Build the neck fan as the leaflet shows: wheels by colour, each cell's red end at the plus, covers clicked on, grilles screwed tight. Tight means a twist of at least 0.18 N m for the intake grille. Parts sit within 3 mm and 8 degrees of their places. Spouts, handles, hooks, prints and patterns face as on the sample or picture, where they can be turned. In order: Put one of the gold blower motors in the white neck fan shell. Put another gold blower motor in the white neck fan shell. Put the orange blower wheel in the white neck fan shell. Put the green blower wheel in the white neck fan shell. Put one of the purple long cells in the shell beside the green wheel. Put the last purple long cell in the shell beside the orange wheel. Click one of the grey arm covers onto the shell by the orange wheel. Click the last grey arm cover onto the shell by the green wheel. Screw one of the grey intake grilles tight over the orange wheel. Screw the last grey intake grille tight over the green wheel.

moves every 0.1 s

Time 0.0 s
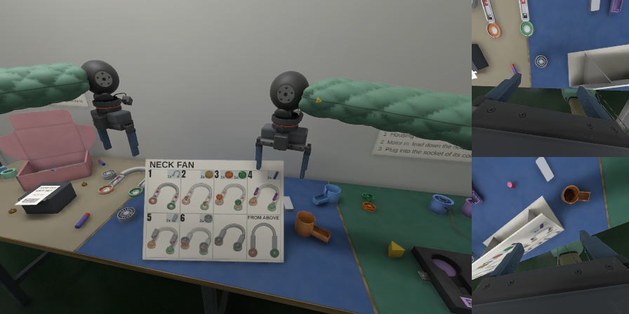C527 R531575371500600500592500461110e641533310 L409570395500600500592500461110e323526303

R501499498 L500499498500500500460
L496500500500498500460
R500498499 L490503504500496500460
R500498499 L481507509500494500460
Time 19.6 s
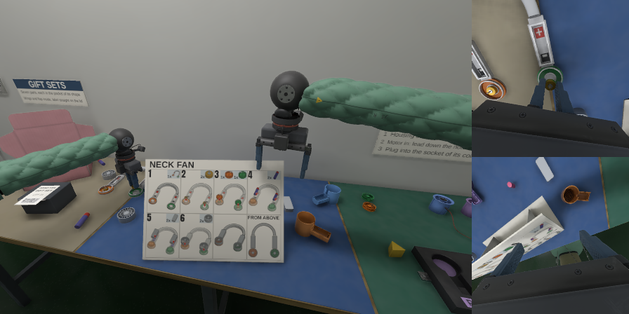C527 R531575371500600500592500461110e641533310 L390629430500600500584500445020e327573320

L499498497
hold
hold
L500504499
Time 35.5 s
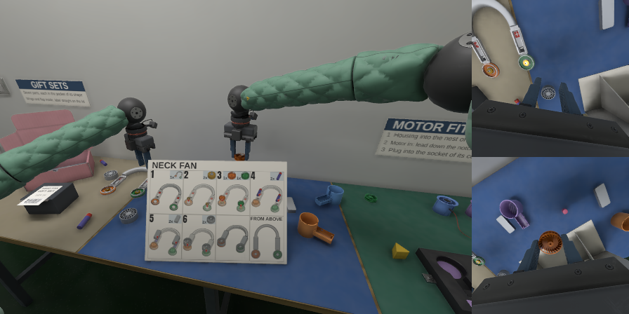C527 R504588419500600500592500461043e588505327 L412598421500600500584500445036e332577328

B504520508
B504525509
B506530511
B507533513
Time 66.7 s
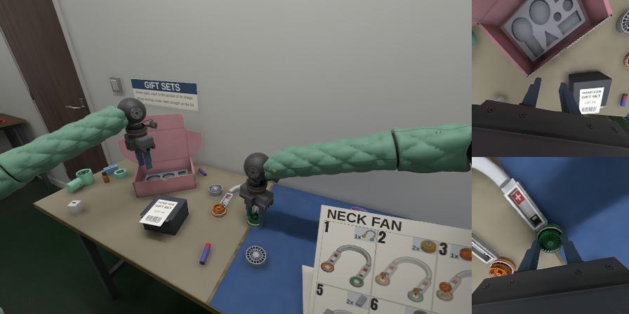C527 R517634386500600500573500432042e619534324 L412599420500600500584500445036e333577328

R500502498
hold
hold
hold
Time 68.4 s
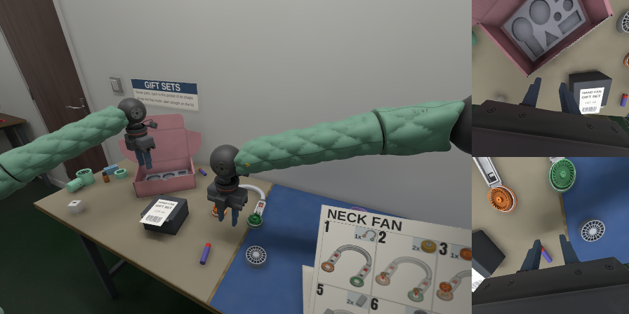C527 R492618366500600501591500458036e606524328 L413599420500600500584500445036e333577328

R462507466500488500500
R469513472499488500500e471512513
R476517480500488501500e476514511
R488516489500490501500
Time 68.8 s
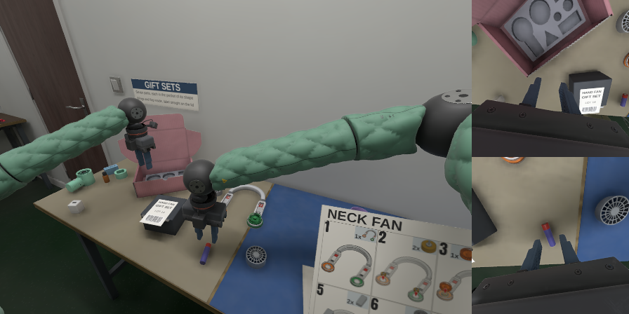C527 R478624354500600500597500474036e596527332 L413599420500600500584500445036e334577328

R496513494500491500500
R500506498500495500500
hold
hold
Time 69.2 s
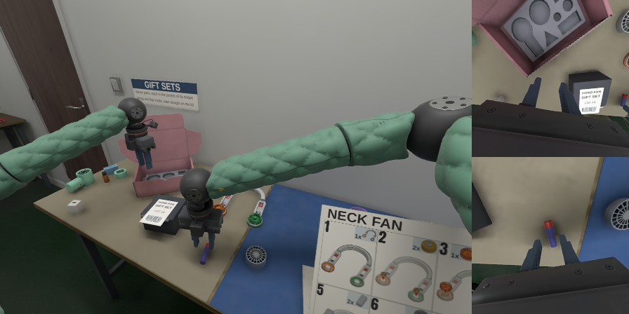C527 R477628353500600500598500483036e594530333 L413598420500600500584500445036e333578328

hold
R501499499
Re495498501
Re489485499
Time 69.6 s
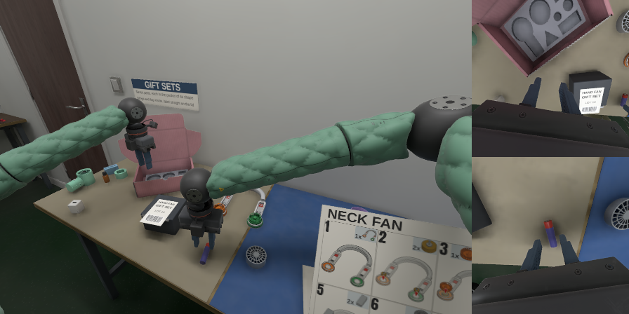C527 R477628353500600500598500482036e594529333 L413599420500600500584500445036e333577328

Re484477498
Re482474497
Re481473496
Re485482497
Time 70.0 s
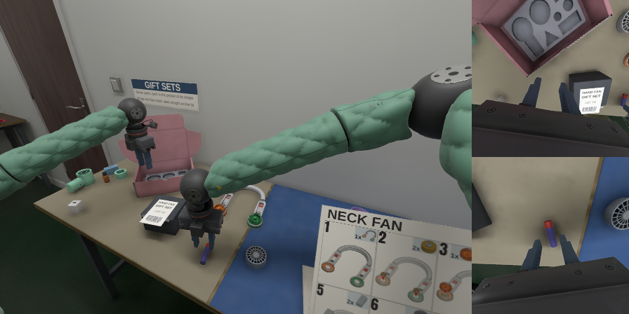C527 R477628353500600500598500482036e588516331 L413599420500600500584500445036e333577328

hold
hold
R502504498500500500492
R502509498
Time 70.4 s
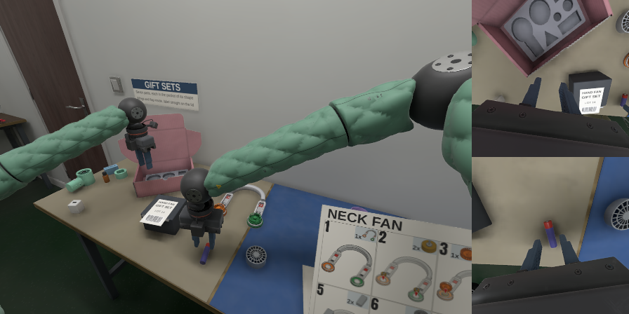C527 R477628353500600500598500482036e586513330 L413599421500600500584500445036e334578328

R501515498
R501517499
R501514499e494514506
R501508499e495509504
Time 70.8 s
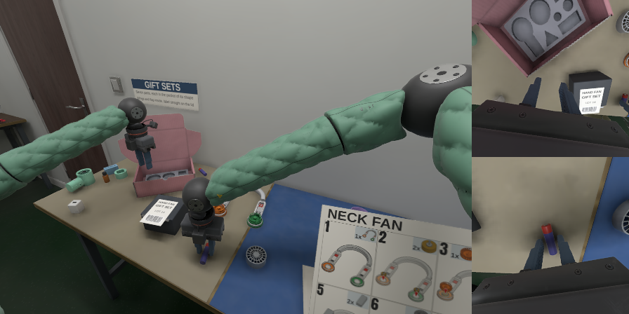C527 R477635353500600500598500482028e585517332 L413599420500600500584500445036e334578328

R500503499e496507503
Re498507503
R500498499500500501497
R501499499500500500492
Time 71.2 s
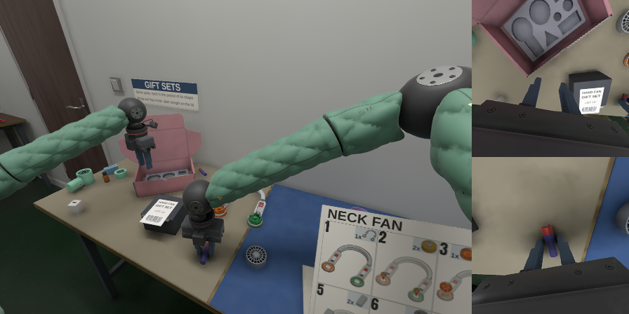C527 R477637353500600500598500482028e585518332 L413599420500600500584500445036e334578328

R501499498500500500500
hold
R500498499500500500492
hold
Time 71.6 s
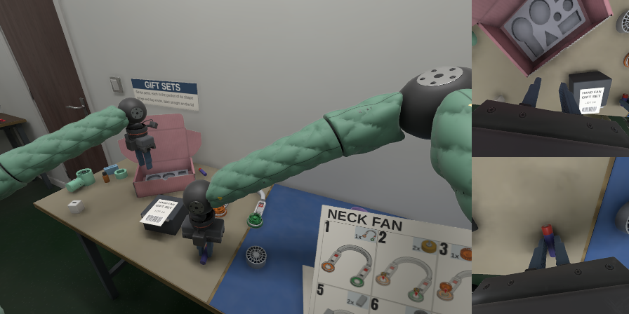C527 R477637353500600500598500482017e585518332 L413599420500600500584500445036e334578328

R501499499500500500493
hold
R501499499500500500493
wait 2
R500491499
R501481499
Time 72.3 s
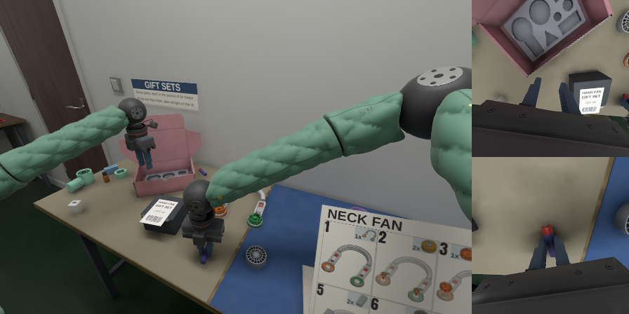C527 R477635353500600500598500482016e585518332 L413599420500600500584500445036e334578328

R504469502e507487494
R509462508500502500500e510485492
R519463519500503500500e518490492
R530469530500503500500e525496492
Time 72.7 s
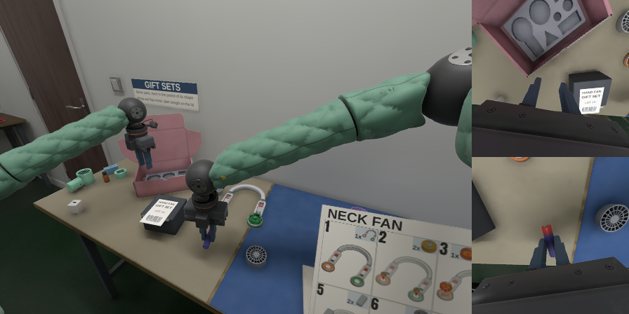C527 R482622357500600500598500480016e592510328 L413599420500600500584500445036e334578328

R536480536500503500500e525504494
R538489539500504500500e523509496
R538495540500504500500e520512498
R538497541501504500500e517514499
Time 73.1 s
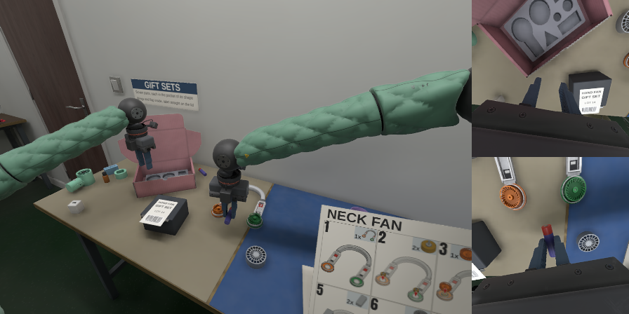C527 R497616374500600499597500475016e603511324 L413599421500600500584500445036e333577328

R538499540501503500500e515516500
R540500540501503500500e513517501
R538505539500504500500e510519503
R537510538500504500500
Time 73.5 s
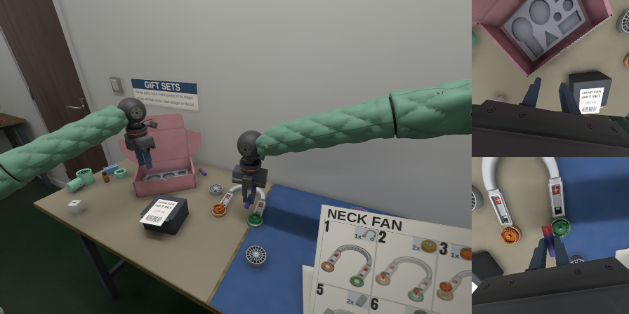C527 R514617392499600499595500470016e611516323 L413598420500600500584500445036e333577328

R530517531501504499500
R523522523501504499500
R513520512501503500500
R505516504501502500500
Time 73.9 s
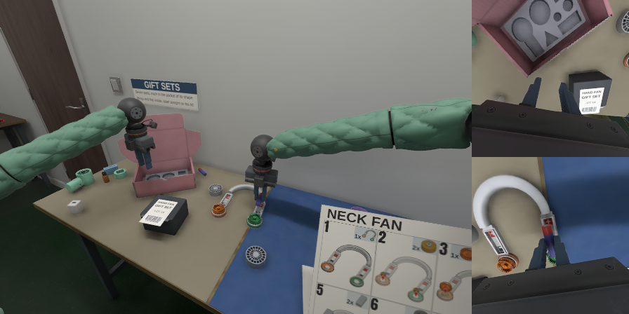C527 R524626402500600499594500465016e613524324 L412599420500600500584500445036e333577328

R501508499
hold
hold
hold
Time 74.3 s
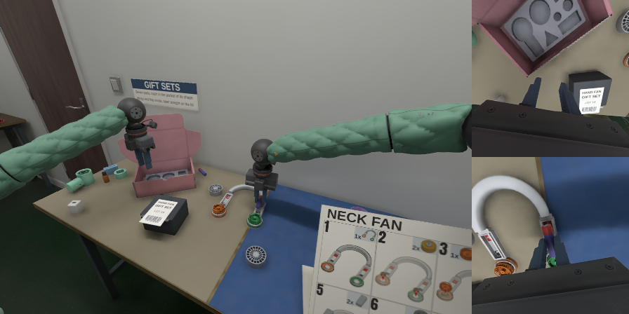C527 R524629402500600500593500464016e613525325 L412598420500600500584500445036e333577328

R500503499502500499500
R500507499504500499500
R500508499506500498500e491500504
R501506500506500498500
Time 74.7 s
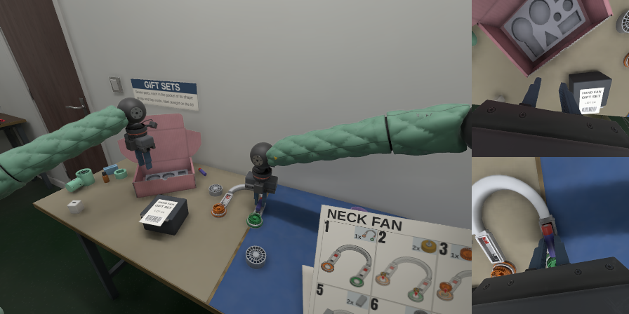C527 R524631402502600505593500464016e612524325 L412599420500600500584500445036e333577328

R500503499
R500502498
R500501497
R500500497499500500500
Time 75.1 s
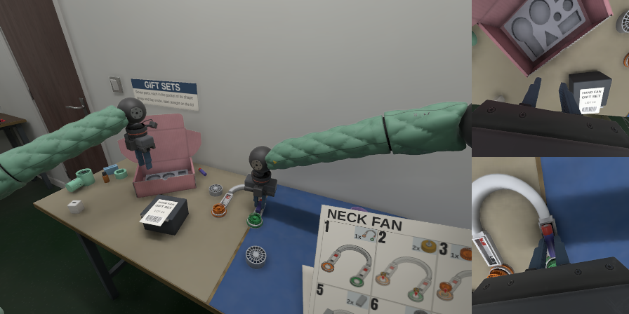C527 R524633402503600508593500464016e611523325 L412599420500600500584500445036e333577328

R500500498497500501500
R500502498494500502500
R501505499495500502500
R501506499497500502500
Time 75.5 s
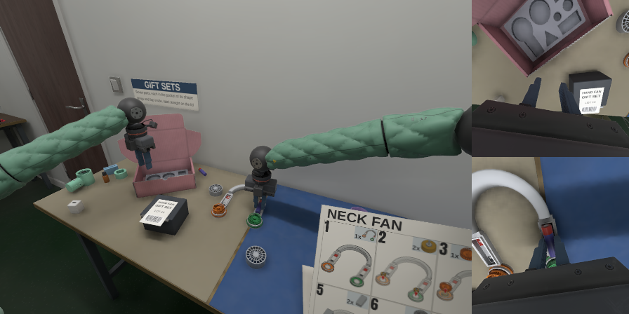C527 R523635402501600501593500464016e612527326 L412599420500600500584500445036e333577328

R501506499
R501509499499500500500
hold
hold
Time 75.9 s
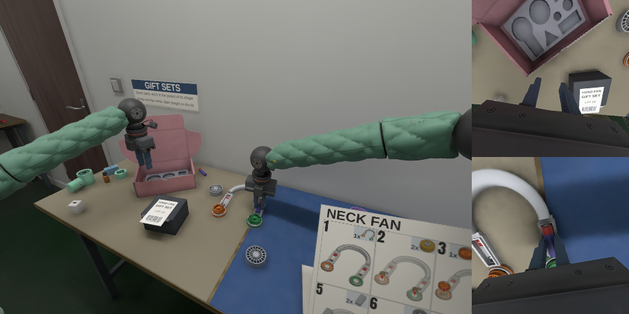C527 R524635403500600500593500464016e612529327 L412599421500600500584500445036e333578329

R501504499500500500506
R501500499500500500510
R501499499500500500506
R500498498
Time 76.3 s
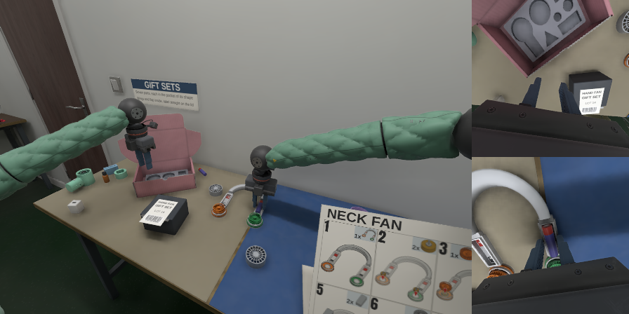C527 R524635402500600500593500464022e612528326 L412599421500600500584500445036e333578328

R500495497
R500490498
R501488498
R500491499
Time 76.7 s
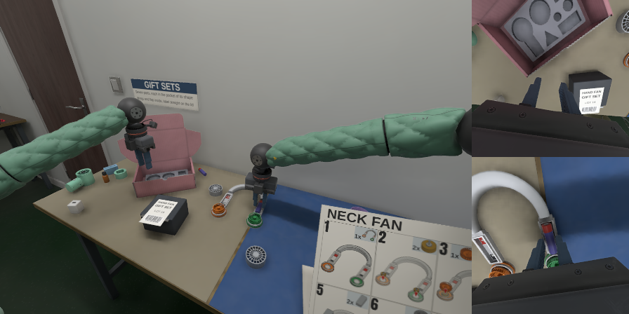C527 R524632402500600500593500464022e612527325 L412598420500600500584500445036e333577328

R500495499
hold
R501498499500500500478
hold
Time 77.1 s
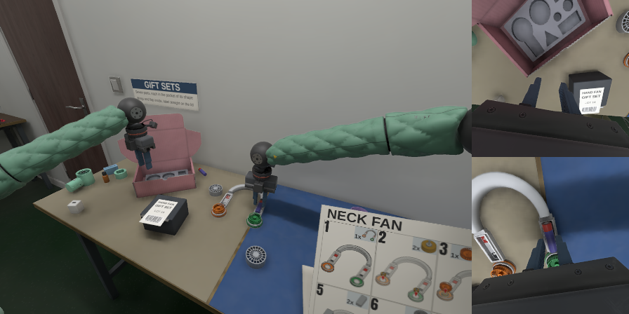C527 R523631402500600500593500464022e612526325 L412599420500600500584500445036e333577328

hold
hold
R500499498
R500501498
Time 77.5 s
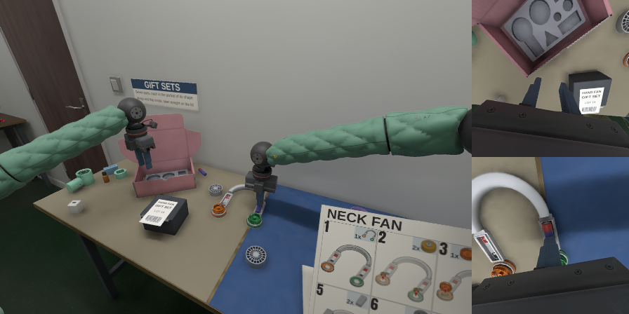C527 R523631402500600500593500464000e612526325 L412598420500600500584500445036e333577328

R500503499
R501505499e493507505
R501506499
R501507499
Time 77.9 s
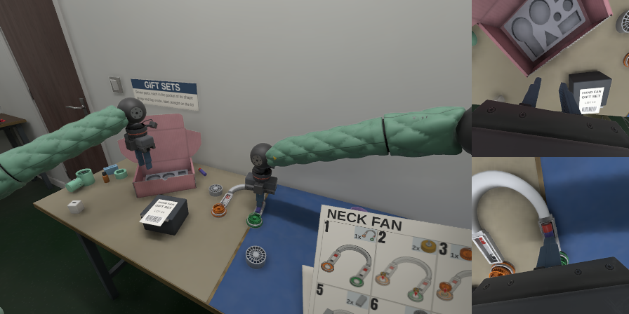C527 R523633402500600500593500464000e612526326 L412598420500600500584500445036e333577328

R501509498
R501509498
hold
hold
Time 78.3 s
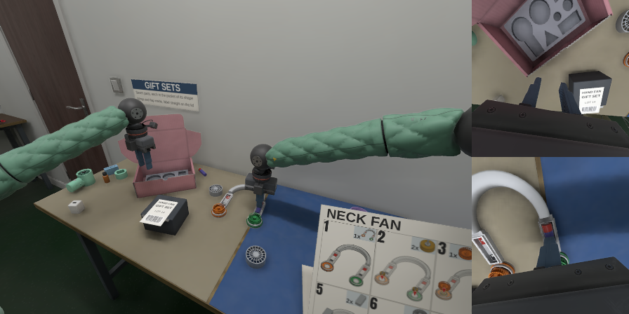C527 R523633403500600500593500464000e612527327 L412599421500600500584500445036e333578329

hold
Le501498502
Le500491502
Le500490502
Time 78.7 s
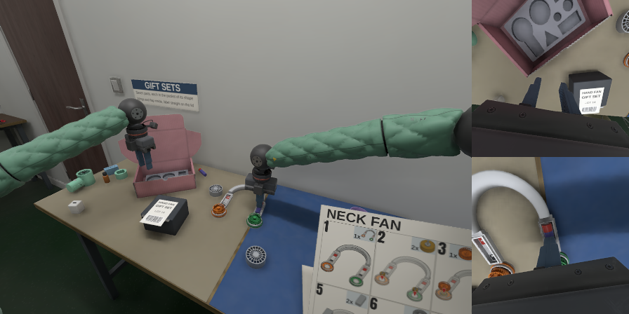C527 R523633403500600500593500464000e612527327 L413599421500600500584500445036e333575328

Le500491502
hold
Le500495501
Le500493501
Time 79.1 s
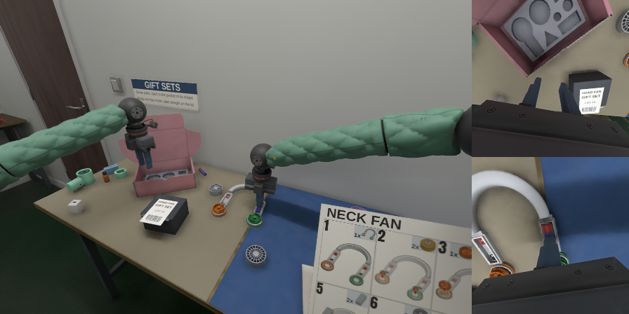C527 R523633403500600500593500464000e612527327 L413599421500600500584500445036e332570328

hold
Le502496504
hold
Le502495504
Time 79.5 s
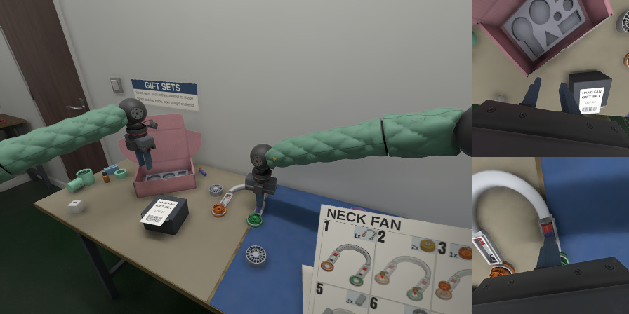C527 R523633403500600500593500464000e612527327 L412598421500600500584500445036e331567327

hold
Le501496503
hold
Le501497503
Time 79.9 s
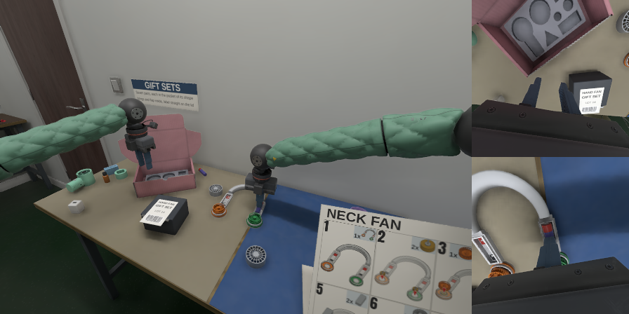C527 R523633403500600500593500464000e612527327 L412598421500600500584500445036e331564327

hold
Le501496504
hold
hold
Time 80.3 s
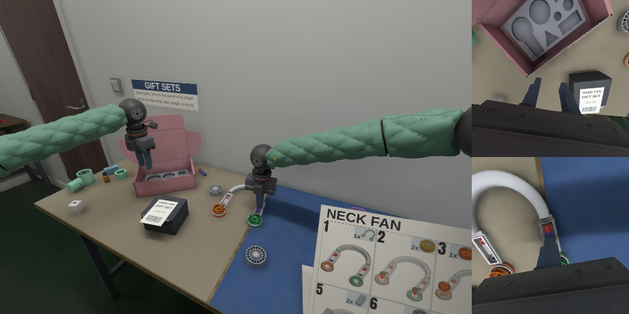C527 R523633403500600500593500464000e612527327 L412599421500600500584500445036e330563327

hold
hold
R501501498 L506499504501494501500
R501491498 L513501510502488501500
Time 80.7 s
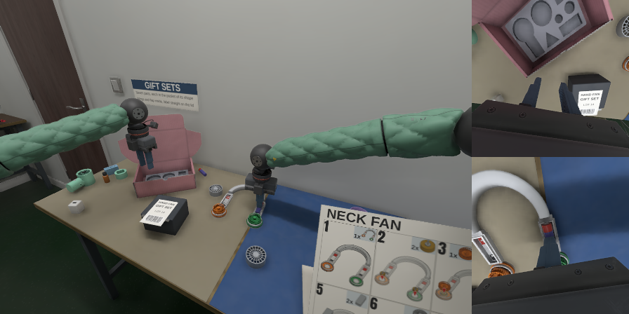C527 R524633403500600500593500464000e612527326 L414599422499600501587501450036e331563327

R504476498 L522502517502484501500
R510461495500499500540 L527502522503482501500e523507533
R524459490500499500540e517482486 L534503527504481502500e530510539
R538465486500499500540e527484481 L537503531504480502500e534513543
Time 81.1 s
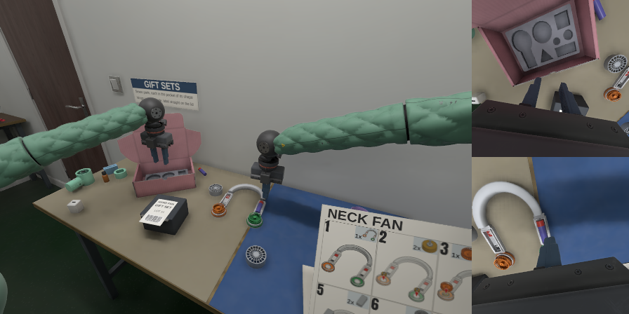C527 R531619400500600500594500465008e617520321 L426601433497600505597504475036e339566338

R547475484500499500540e533490478 L541507533504480501500
R551487483500499500531e536499477 L540507534504481501500
R554493483500498500500e536501476 L541508534504481500500
R554496482e535502475 L541508533504481500500
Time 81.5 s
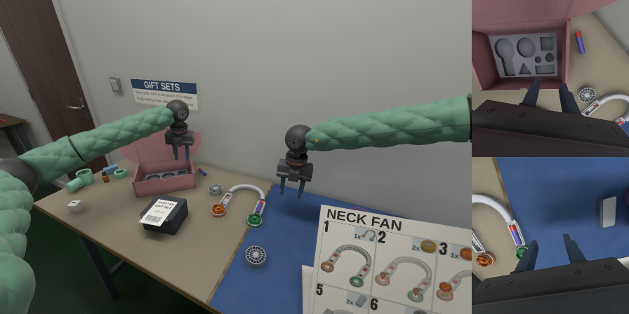C527 R552614393500600500595500467050e633515308 L443605447494599508600506504036e355571355

R553499481500499500500e533506476 L540510530505481500500
R553499481500498500500e534508474 L540514528505481500500
R554501482e532509474 L535522526505481500500
R552504483500499500500e528510476 L528530523505481500500
